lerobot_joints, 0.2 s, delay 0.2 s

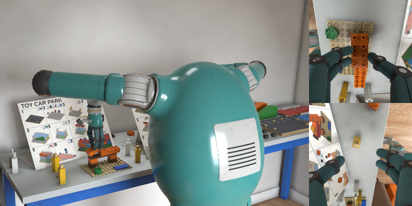R joints 72 78 -58 123 87 -86 -123, 394 -259 154, 0 0 -100, -100 -9 0, 57, tips 0 -38 146, 12 37 147, -12 37 146. L joints 87 69 -83 114 -96 73 69, 432 218 104, 1 0 -100, 100 6 1, 26, tips 0 21 146, 12 -21 146, -12 -23 147. Torso joints 456. Base. Camera -1074 863 714, 82 -51 -25, -53 -85 3
{"right_j1.pos": 71.8, "right_j2.pos": 77.9, "right_j3.pos": -58.2, "right_j4.pos": 123.4, "right_j5.pos": 86.6, "right_j6.pos": -85.8, "right_j7.pos": -123.2, "right_grip.pos": 46, "right_thumb_x.pos": 0.0, "right_thumb_y.pos": -38.0, "right_thumb_z.pos": 145.8, "right_index_x.pos": 11.5, "right_index_y.pos": 36.6, "right_index_z.pos": 146.8, "right_middle_x.pos": -11.5, "right_middle_y.pos": 36.5, "right_middle_z.pos": 146.2, "left_j1.pos": 87.0, "left_j2.pos": 68.9, "left_j3.pos": -82.6, "left_j4.pos": 114.0, "left_j5.pos": -96.1, "left_j6.pos": 73.2, "left_j7.pos": 68.7, "left_grip.pos": 20, "left_thumb_x.pos": 0.0, "left_thumb_y.pos": 21.1, "left_thumb_z.pos": 145.5, "left_index_x.pos": 11.5, "left_index_y.pos": -20.8, "left_index_z.pos": 146.2, "left_middle_x.pos": -11.5, "left_middle_y.pos": -22.7, "left_middle_z.pos": 146.8, "t1.pos": 455.8, "forward.pos": 0.0, "left.pos": 0.0, "turn_left.pos": 0.0}

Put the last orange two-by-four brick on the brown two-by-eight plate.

{"right_j1.pos": 71.9, "right_j2.pos": 77.9, "right_j3.pos": -58.2, "right_j4.pos": 123.3, "right_j5.pos": 86.6, "right_j6.pos": -85.8, "right_j7.pos": -123.2, "right_grip.pos": 45, "right_thumb_x.pos": 0.0, "right_thumb_y.pos": -38.0, "right_thumb_z.pos": 145.8, "right_index_x.pos": 11.5, "right_index_y.pos": 36.5, "right_index_z.pos": 146.9, "right_middle_x.pos": -11.5, "right_middle_y.pos": 36.9, "right_middle_z.pos": 146.2, "left_j1.pos": 90.9, "left_j2.pos": 61.7, "left_j3.pos": -85.0, "left_j4.pos": 108.5, "left_j5.pos": -94.5, "left_j6.pos": 83.2, "left_j7.pos": 68.6, "left_grip.pos": 9, "left_thumb_x.pos": 0.0, "left_thumb_y.pos": 15.5, "left_thumb_z.pos": 144.0, "left_index_x.pos": 11.5, "left_index_y.pos": -20.7, "left_index_z.pos": 146.3, "left_middle_x.pos": -11.5, "left_middle_y.pos": -15.7, "left_middle_z.pos": 144.8, "t1.pos": 455.8, "forward.pos": 0.0, "left.pos": 0.0, "turn_left.pos": 0.0}
